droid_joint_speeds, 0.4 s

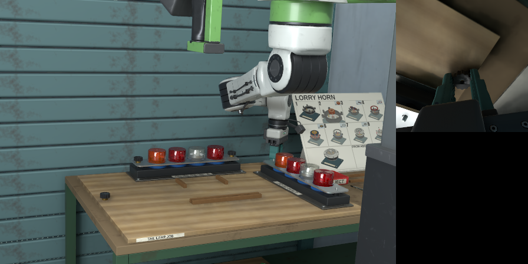R joints 1 72 83 50 -72 -84 -89, 868 -311 34, 0 0 -100, 62 -79 0, 26. Torso joints 483. Base. Camera -745 737 511, 89 -41 -20, -41 -91 5

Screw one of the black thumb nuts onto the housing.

[-0.01, 0.03, -0.02, 0.04, -0.01, -0.05, -0.02, 0.84, 0.000, 0.000, 0.000, 0.000]
